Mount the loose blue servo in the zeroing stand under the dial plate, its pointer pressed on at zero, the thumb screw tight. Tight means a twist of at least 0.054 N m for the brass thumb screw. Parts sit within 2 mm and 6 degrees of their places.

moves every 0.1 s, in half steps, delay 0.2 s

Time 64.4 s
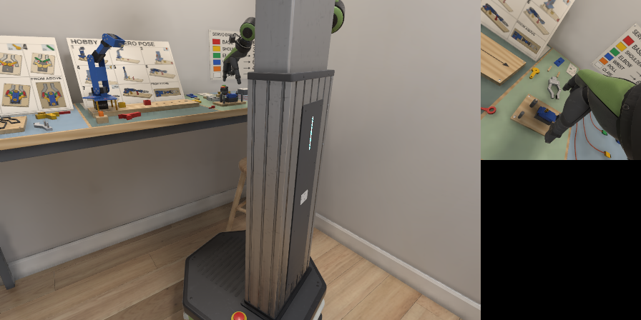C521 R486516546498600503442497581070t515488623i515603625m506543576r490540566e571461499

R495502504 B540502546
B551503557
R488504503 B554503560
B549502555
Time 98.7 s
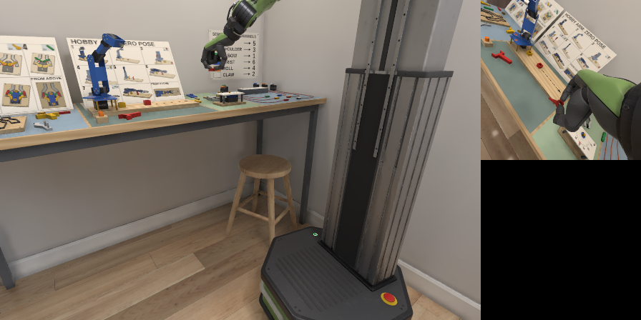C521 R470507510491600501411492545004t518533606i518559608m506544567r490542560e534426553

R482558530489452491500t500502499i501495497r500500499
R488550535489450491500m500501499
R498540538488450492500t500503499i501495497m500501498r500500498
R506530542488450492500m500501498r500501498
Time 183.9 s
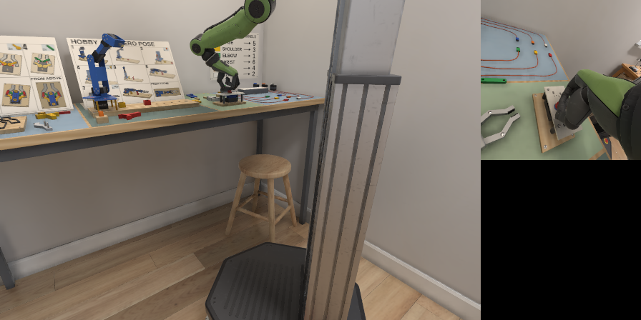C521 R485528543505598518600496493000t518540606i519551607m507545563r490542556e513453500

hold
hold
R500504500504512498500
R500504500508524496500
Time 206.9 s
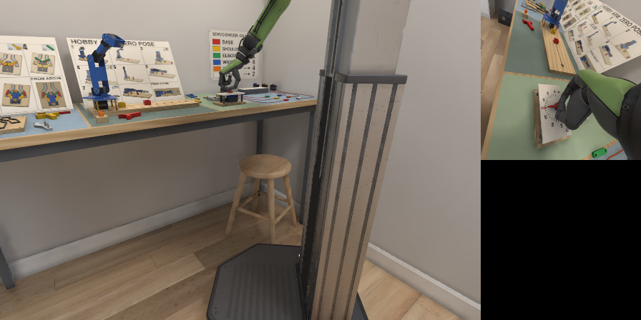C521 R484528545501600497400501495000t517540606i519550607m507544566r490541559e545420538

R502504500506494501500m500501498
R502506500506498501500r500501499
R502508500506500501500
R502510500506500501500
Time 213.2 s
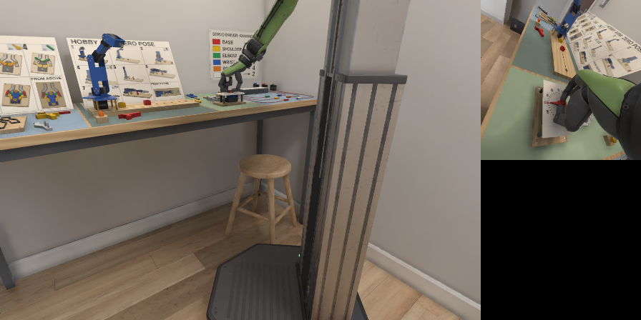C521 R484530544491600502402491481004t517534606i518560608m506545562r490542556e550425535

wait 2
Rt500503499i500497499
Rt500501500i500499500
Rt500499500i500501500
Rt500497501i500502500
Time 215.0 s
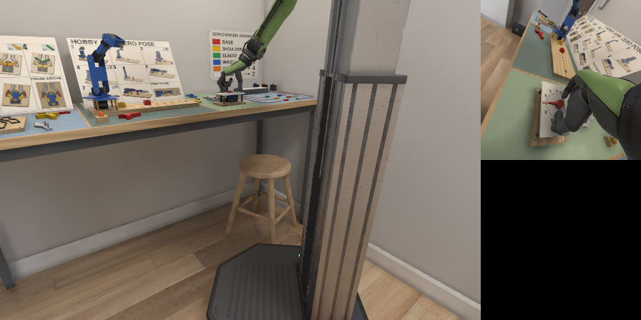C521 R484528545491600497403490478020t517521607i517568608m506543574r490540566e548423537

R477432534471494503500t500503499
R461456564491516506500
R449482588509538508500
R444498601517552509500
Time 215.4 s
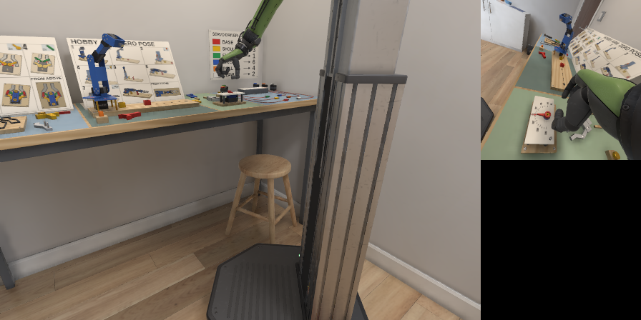C521 R481514548493597475406486471016t517525607i517568608m506543574r490540566e539415541

R445502606520558510500
R453502607520562510500
R461500607519564510500
R471502600517564509500
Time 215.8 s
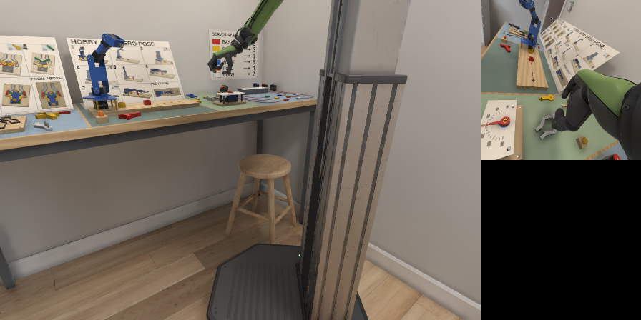C521 R470512568481597487402481500015t517526606i517568608m506543574r490540566e539420540

R478504595513566509500
R485504589510566510500
R492504582508566510500
R501506571506566509500
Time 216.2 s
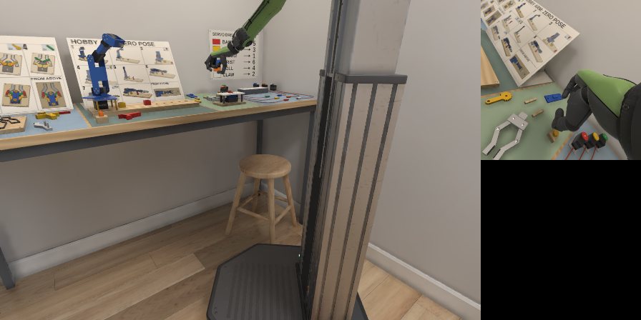C521 R464511589474596508412474540015t517526606i517568608m506543574r490540566e539427538

R507508560502566509500
R511512551500568508500
R512516543498568508500
R513520529497566507500
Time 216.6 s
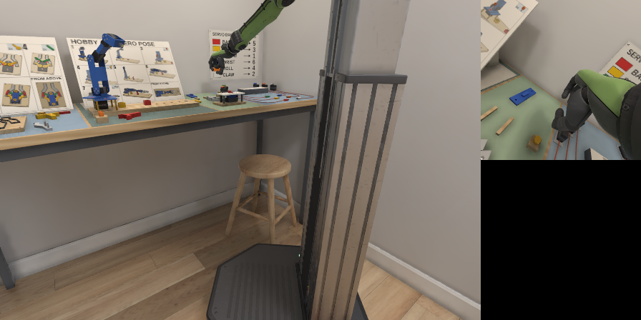C521 R464512604475594522440467573015t517526606i517568608m506543574r490540566e536436535

R513520517493566507500
R512520502491566506500
R510522490489566504500
R507522475485564501500
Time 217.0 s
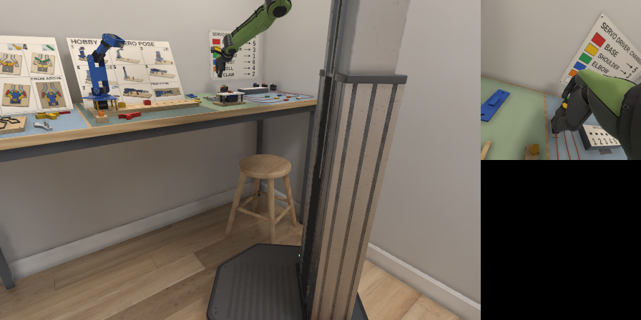C521 R467516611482594530482467593015t517526606i517568608m506543574r490540566e530445531

R503522462484562501500
R498520447482562501500
R493518431480562498500
R482510415476560495500
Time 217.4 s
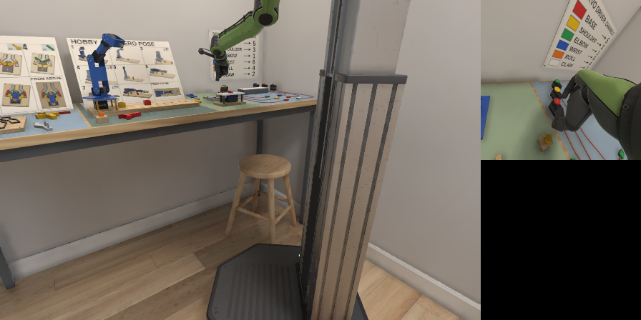C521 R468521607493596526526476594015t517526606i517568608m506543574r490540566e519453526

R475504406475558493500
R472498411479548494500
R477494430483534495500
R487494461491518496500
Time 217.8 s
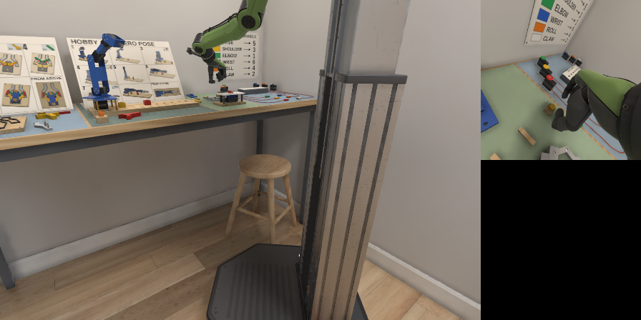C521 R466524590503599512563489577015t517526606i517568608m506543574r490540566e504456520

R499496485
hold
R500500500498500500500
hold
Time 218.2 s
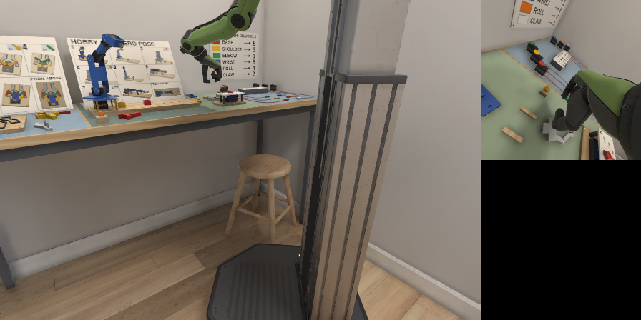C521 R463523580507600504574492567015t517526606i517568608m506543574r490540566e498457518

hold
B501500499
B509500491
B524499476
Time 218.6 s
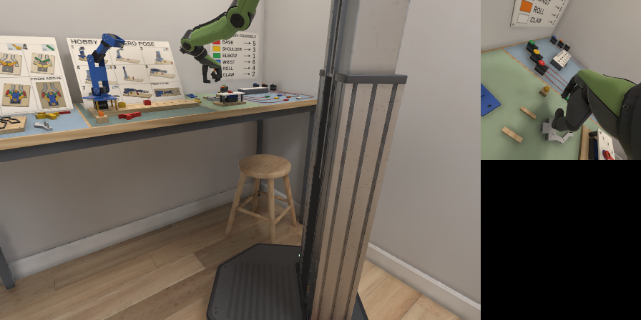C521 R463523580508600503574492566015t517526606i517568608m506543574r490540566e497456518

R500502502 B540499460
B551498450
B554498447
B549498450
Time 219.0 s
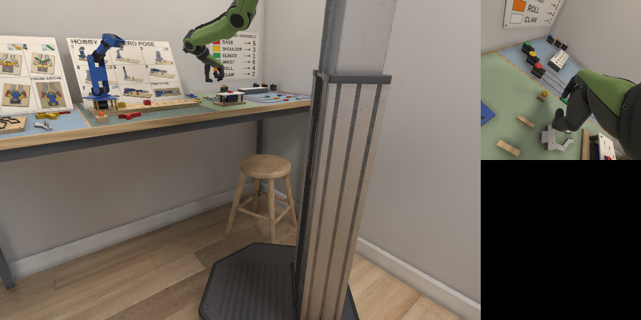C521 R465523585507600503578492562015t517526606i517568608m506543574r490540566e495456521

B537499462
B521499478
hold
R502496496
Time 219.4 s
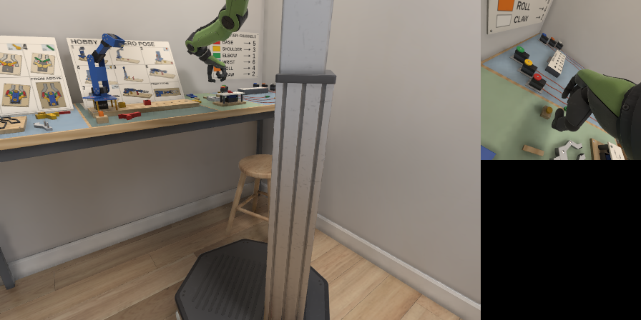C521 R468524597509600502586492551015t517526606i517568608m506543574r490540566e490456529

hold
hold
hold
hold
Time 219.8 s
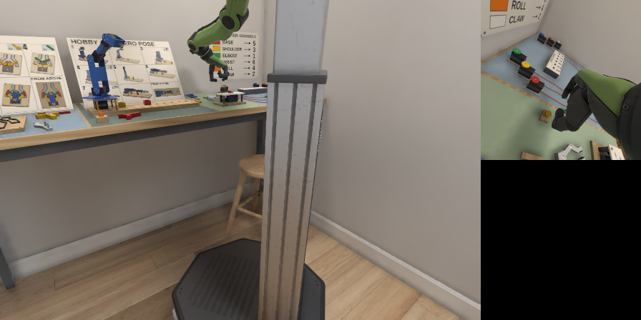C521 R470523598508600502586492550015t517526606i517568608m506543574r490540566e490456529

hold
hold
R500504498500508502500
R500510498500516504500
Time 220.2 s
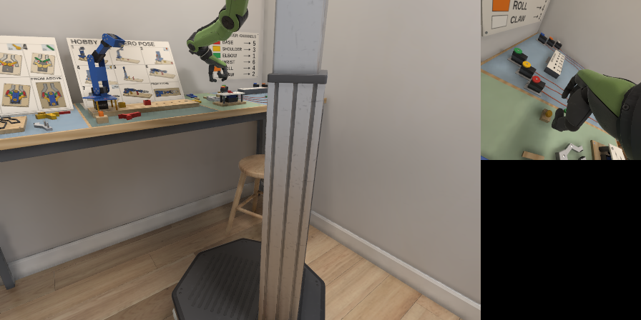C521 R469523598508600502586492550015t517526606i517568608m506543574r490540566e490456529

R500518498500524506500
R500522496500528508500
R500530494500524508500
R502534496500512508500
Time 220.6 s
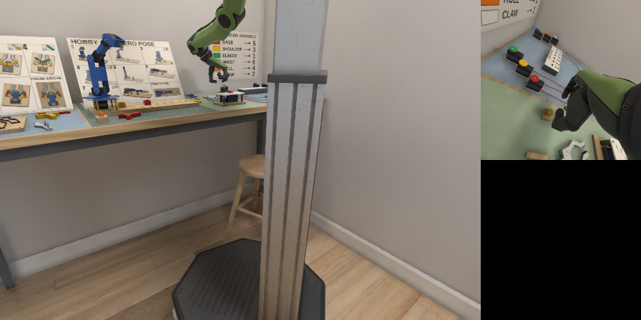C521 R469525597506600501591494541015t517526606i517568608m506543574r490540566e486455530

R502538498500492506500
R500534500500476502500
R502530498500472500500
R500522500500476500500
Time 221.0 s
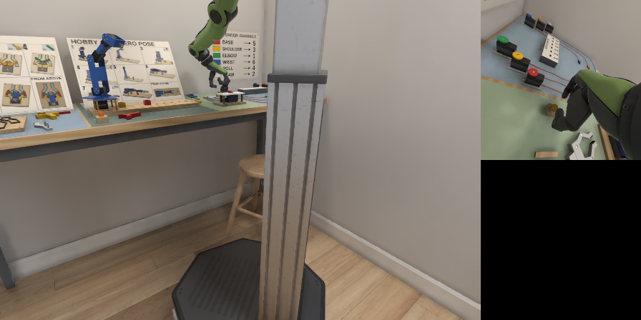C521 R469532597500600500594500533015t517526606i517568608m506543574r490540566e480453530

R500514500500486500500
R498504500500494500500
hold
hold
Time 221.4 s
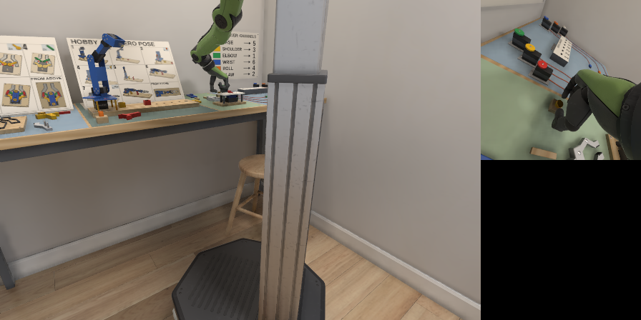C521 R469537597500600500588500548015t517526606i517568608m506543574r490540566e484457528

R500500502t501503500i501495500
hold
Rt500503500i500495500
R500500502500500500500t500503500i500495500
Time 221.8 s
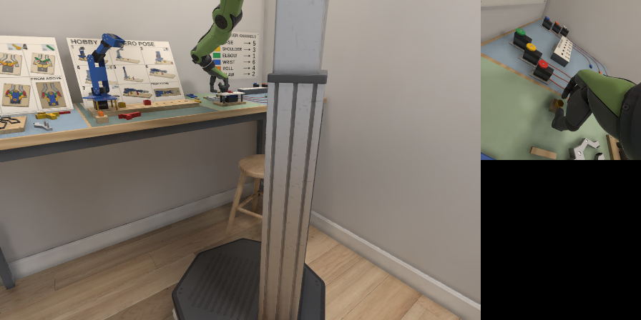C521 R469537597500600500587500549012t517527606i518566608m506543574r490540566e484457528

Ri501495500
Rt500503500i501494500
Rt500503500i501494500
Rt500500499i500499499
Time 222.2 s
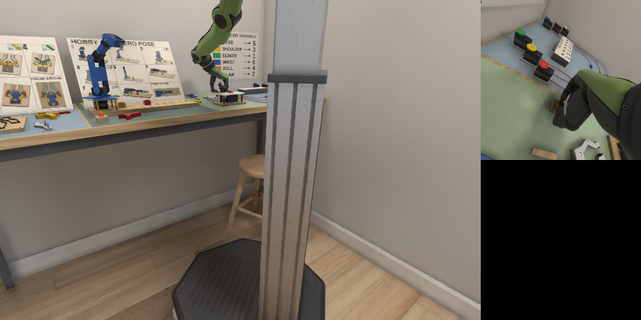C521 R469537597500600500587500549006t518531606i518560608m506543574r490540566e484456528

Rt500501499i500498498m500500499r500500499
Rt500503498i500497497m500500497r500500497
hold
Rt501504499i501495498m500500497r500500497
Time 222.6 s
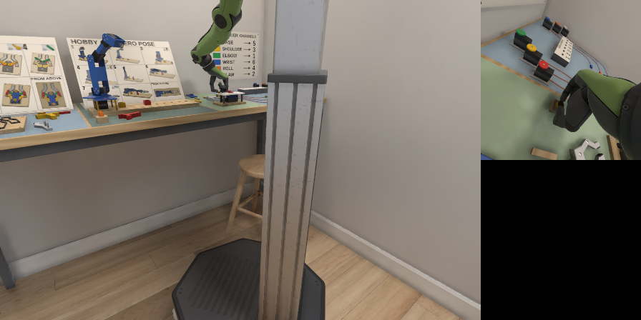C521 R469537597500600500587500549004t517532606i518558608m506543574r490540565e484456528

Rm500500497r500500497
Rm500500497
R500494500500500498500t500503498i501494497m500500497r500500497
R500488500
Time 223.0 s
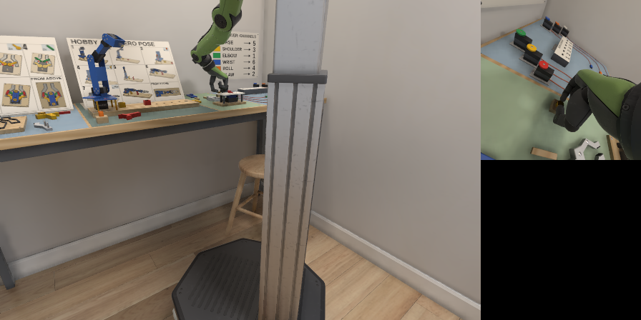C521 R469537597500600500587500549003t518533606i518558608m506544569r490541561e484456528

R500482500502500496500m500500497r500501497
R500480498502500496500
R500472498502502494500m500500497r500501498
R498464498502502494500
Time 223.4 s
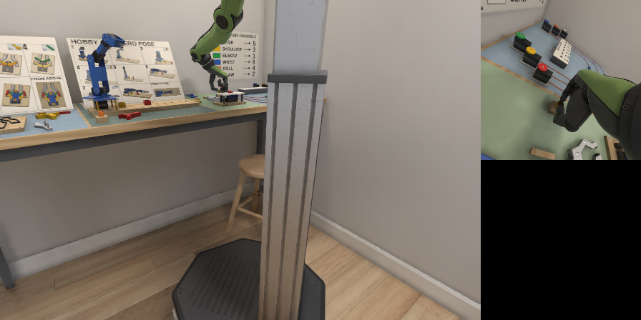C521 R469534597502600501587498549003t518533607i518558608m506544566r490541558e485457528

R498448500502502492500m500501498r500501499
R498436500502502490500
R500436500502500490500
R500450498
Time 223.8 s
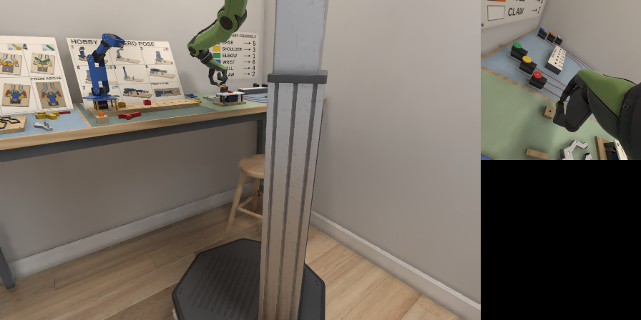C521 R469526597506600502588493547004t518533607i518558608m506544563r490542556e488457528

R500472498500500496500
hold
hold
hold
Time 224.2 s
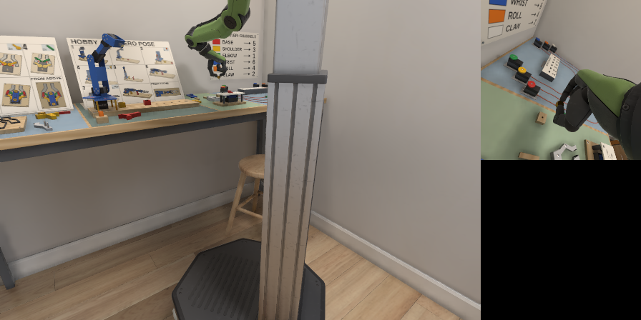C521 R469517597511599503587489547004t518533607i518558608m506545563r490543556e492456530

R512498490508498498500
R526496476516496494500
R541496455522490492500
R549496439524484494500
R549496441520470496500
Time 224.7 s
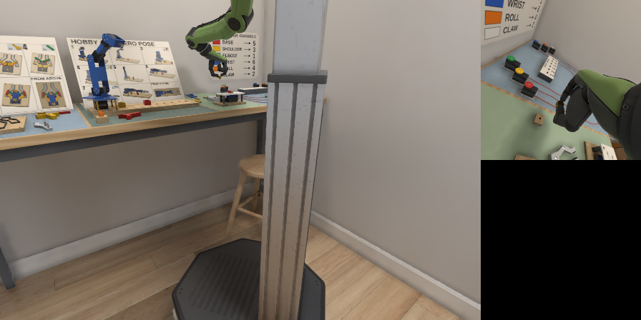C521 R471517595513599508586485548004t518533607i518558608m506545563r490543556e497458529

R541494457514458496500
R524496482508452498500
R506500500502448498500
R492504508498448496500
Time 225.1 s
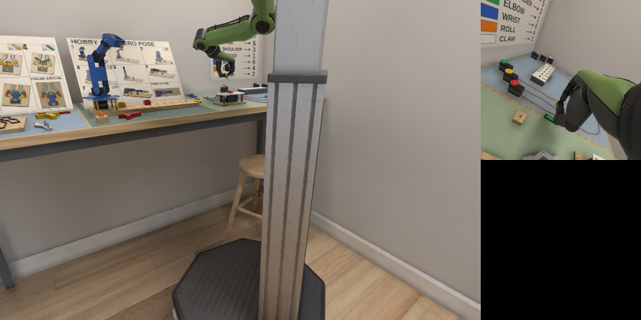C521 R481515585513596525575474561004t518533607i518558608m506545563r490543556e521458526

R486504508496448496500
R482504506496446496500
R480504502494446494500
R478506498494448494500
